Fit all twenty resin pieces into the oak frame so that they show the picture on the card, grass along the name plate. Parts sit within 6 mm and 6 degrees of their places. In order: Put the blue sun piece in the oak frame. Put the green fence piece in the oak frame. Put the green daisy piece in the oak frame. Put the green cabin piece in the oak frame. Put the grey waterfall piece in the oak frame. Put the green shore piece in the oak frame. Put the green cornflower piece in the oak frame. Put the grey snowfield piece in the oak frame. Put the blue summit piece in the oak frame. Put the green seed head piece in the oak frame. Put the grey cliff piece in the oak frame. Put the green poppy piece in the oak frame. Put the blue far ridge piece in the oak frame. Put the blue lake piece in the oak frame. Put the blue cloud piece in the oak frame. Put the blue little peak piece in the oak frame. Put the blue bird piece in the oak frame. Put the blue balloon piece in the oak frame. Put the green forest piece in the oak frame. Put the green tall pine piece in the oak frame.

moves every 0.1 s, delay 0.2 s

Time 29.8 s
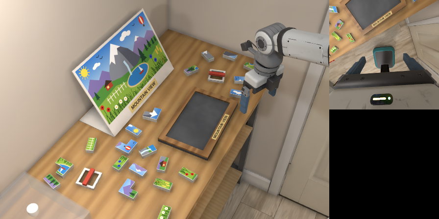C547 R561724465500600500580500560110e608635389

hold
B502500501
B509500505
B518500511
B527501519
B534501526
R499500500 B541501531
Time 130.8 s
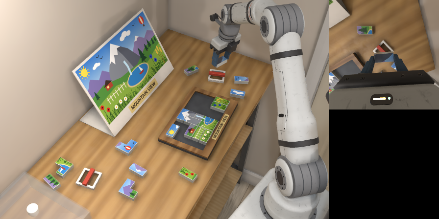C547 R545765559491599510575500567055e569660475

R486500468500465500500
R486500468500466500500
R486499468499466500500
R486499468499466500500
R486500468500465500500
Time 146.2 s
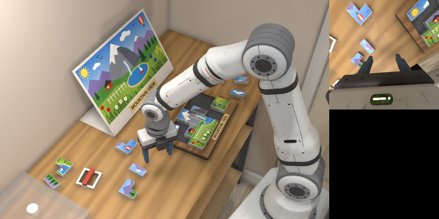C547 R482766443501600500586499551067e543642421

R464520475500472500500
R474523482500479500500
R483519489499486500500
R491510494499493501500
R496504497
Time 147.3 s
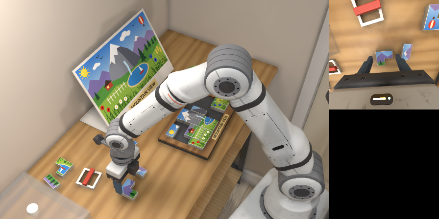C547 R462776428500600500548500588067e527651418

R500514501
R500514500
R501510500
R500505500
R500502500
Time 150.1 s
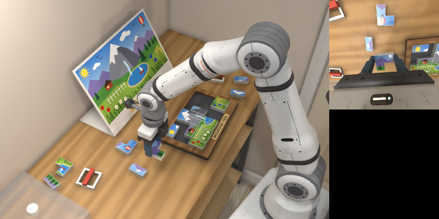C547 R487765459499600499547501588055e547642427

R533503540
R529508535
R523514527
R516518519501499500500
R509517511
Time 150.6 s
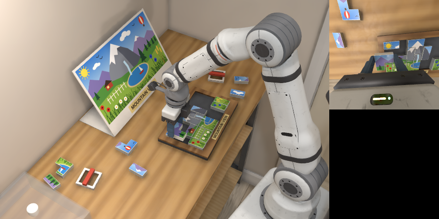C547 R502767477500600500546500589055e552641433

R504512505
R501506502
R500503500
R499501500
hold
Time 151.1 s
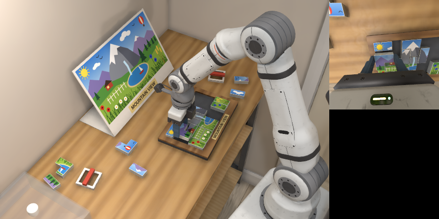C547 R505773481500600500545500589055e550644439

hold
R500500500
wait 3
R499501500
R499502500
R499504500
R500505500
R501506500
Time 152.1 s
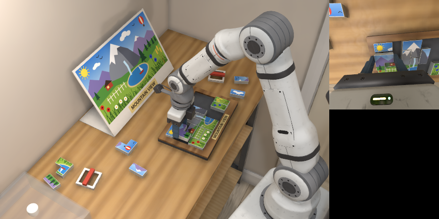C547 R505774481500600500545500589055e549644440

R502505501
R501505501
R500505500
R499505499
R500503499
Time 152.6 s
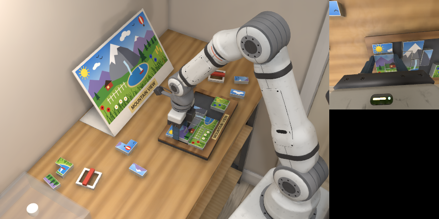C547 R505777481500600500545500589055e548645441

R500502499
hold
hold
hold
R500500500500500500512
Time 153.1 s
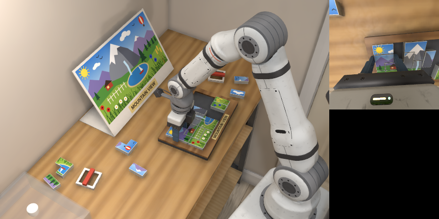C547 R505779481500600500545500589055e547646442

hold
hold
hold
R500497500
R501491500
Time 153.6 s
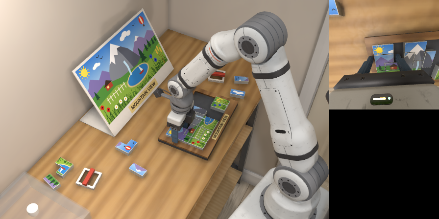C547 R505779481500600500545500589067e547646442

R501487500
R500487500
R500491500
hold
R500499500
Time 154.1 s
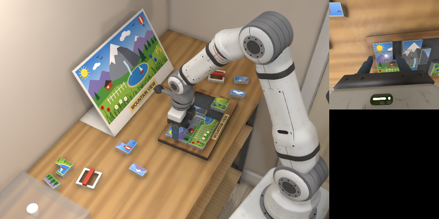C547 R505774481500600500545500589067e549644439

hold
hold
R498494499500500500472
R494488498
R487483496
R479482494500501500500
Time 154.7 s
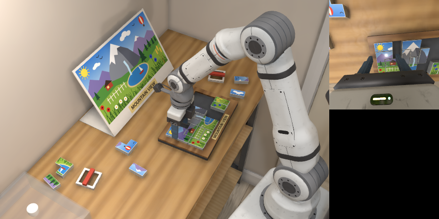C547 R504771480500600500545500589059e551643438

R468488491
R460495488499501500500
R453499487499501500500
R450500486500501500500
R448500485500501500500
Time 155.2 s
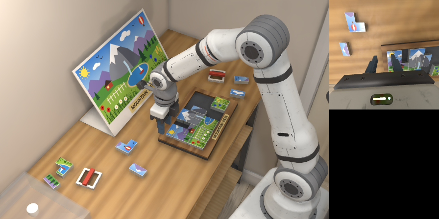C547 R489766476500600500546500589039e547644435

R448500485
R448500486500501501500
R448500485500501501500
R448499485
R448500485500501500500
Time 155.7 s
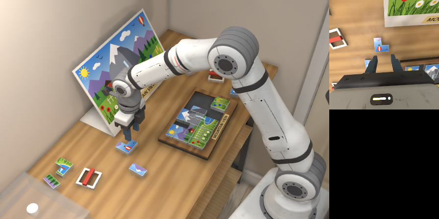C547 R462766469500600500548500588039e532651435

R448500485
R448500485500501501500
R448499486500501501500
R449500486500501501500
R450504485499501501500
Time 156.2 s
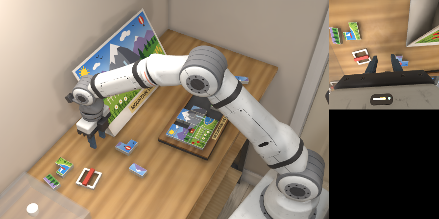C547 R432766460501600500550499587039e512667433

R453509486
R460517489500501500500
R468522491
R478519494
R487513497
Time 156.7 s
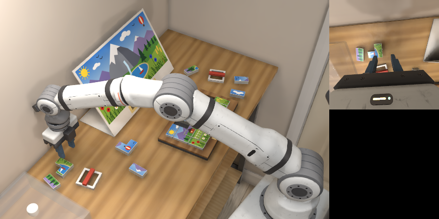C547 R410772453501600500551499586039e496688431

R495506498
R498502499500500501500
hold
hold
hold
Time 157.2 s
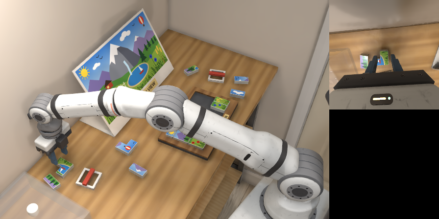C547 R406776453500600500551500586039e494693431

R500505500500501500500
R500510500500502500500
R500514500
R500514500
R500511500
R500506500
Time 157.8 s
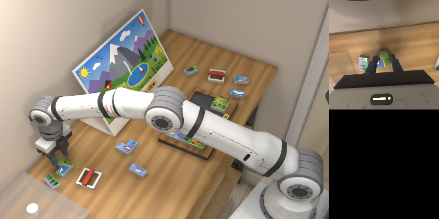C547 R406780453500600500553500585039e493695431

R500502500
hold
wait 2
R500499500500500500483
hold
hold
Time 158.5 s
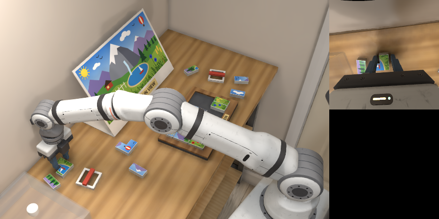C547 R406783453500600500553500585039e493696431

hold
hold
hold
R501496500500500500495
R501490500
R503479501500501500500
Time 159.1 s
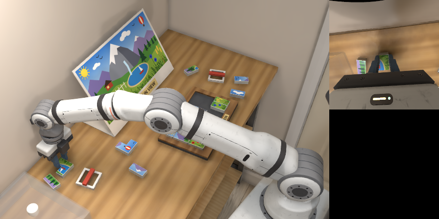C547 R406782453500600500553500585027e493696431

R507468502500503500500
R515463505500506500500
R525467509500509500500
R536477514500513500500
R546488518500516500500
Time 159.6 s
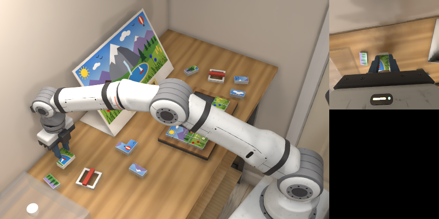C547 R412768455500600500559500580027e499683431

R555495521500518499500
R560499523500519499500
R562500524500519499500
R563500524500518500500
R563499524500518500500
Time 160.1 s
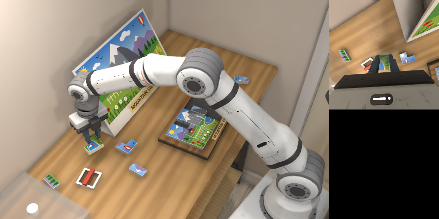C547 R437765465500600500580500560027e513666434

R563499524500519499500
R563499524500519499500
R563500525500518499500
R563500525500518499500
R562500525500519499500
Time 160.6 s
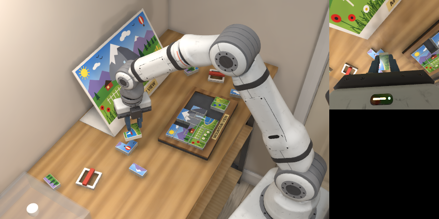C547 R470765477499600500595501531027e533652438

R562500524500519499500
R563499524500518500500
R563499525500518500500
R562499525500519499500
R561500525500519499500
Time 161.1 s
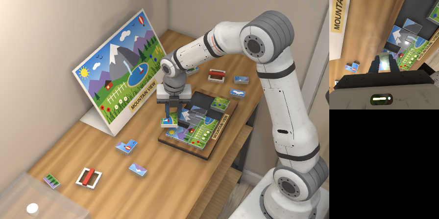C547 R502765490499600500600501498027e550644440

R559500524500518499500
R553503521500517499500
R544508518501516499500
R533513514501513499500
R524517510500509499500
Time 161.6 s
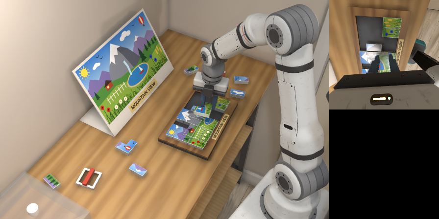C547 R532766501499600499594500465027e564641443

R514517507500505500500
R506512504
R501507501
hold
R500502500
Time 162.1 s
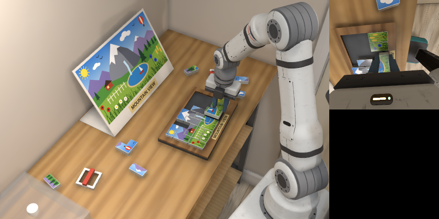C547 R541773505500600500589500455027e566643449

hold
hold
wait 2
R502500501
R503501501
R502504501
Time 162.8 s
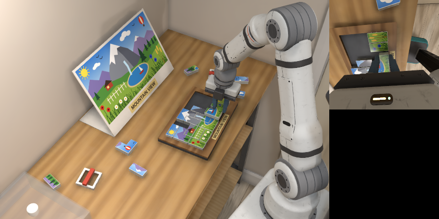C547 R542774505500600500589500455027e566644450

R500505500
R498505500
R498505500
R499506501
R500506500
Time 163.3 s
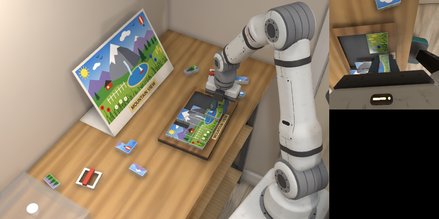C547 R541776506500600500589500455027e565645451

R501504500
R502503499
hold
hold
hold
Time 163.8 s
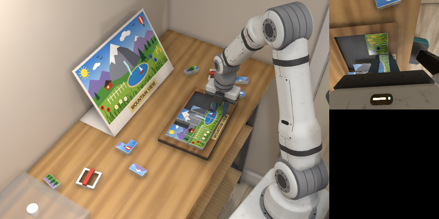C547 R542778506500600500589500455027e564646453

R500501500500500499512
hold
hold
hold
R500497500
R500491500
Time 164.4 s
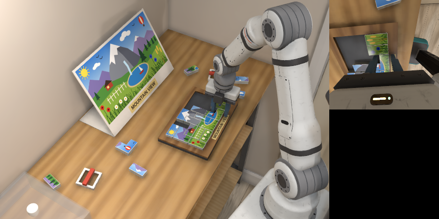C547 R542779506500600500589500455039e564646453

R501485501500498501500
R502479503500493501500
R504481507500487500500
R506489512500480500500
R508497515500474500500
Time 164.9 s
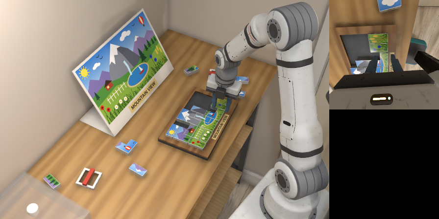C547 R543771507500600500593500464039e567643449

R509500518500469500500
R510499520500467500500
R511499521501466500500
R512500521501465500500
R511500521500465499500
